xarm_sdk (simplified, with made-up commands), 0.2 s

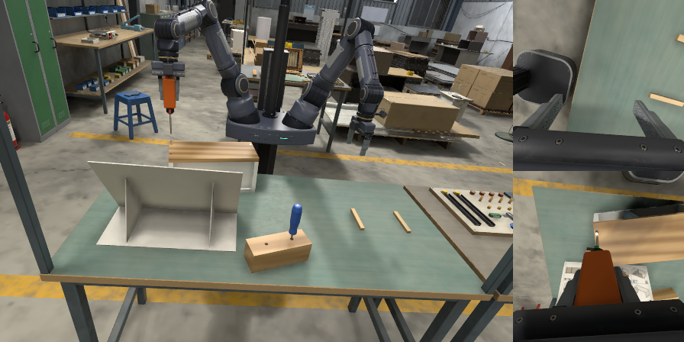R 450 -431 351, 20 4 -98, -18 98 0, 42. L 408 329 202, 0 0 -100, 98 19 0, 104. Base. Camera 1527 -183 682, -87 8 -49, 3 99 11
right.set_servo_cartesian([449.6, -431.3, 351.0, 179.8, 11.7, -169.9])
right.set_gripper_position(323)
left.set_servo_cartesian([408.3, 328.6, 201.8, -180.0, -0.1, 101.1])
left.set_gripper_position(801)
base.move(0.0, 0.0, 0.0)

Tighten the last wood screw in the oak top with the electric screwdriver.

right.set_servo_cartesian([449.8, -430.6, 343.2, 180.2, 11.6, -170.3])
right.set_gripper_position(247)
left.set_servo_cartesian([408.4, 328.7, 201.5, -179.9, 0.0, 101.1])
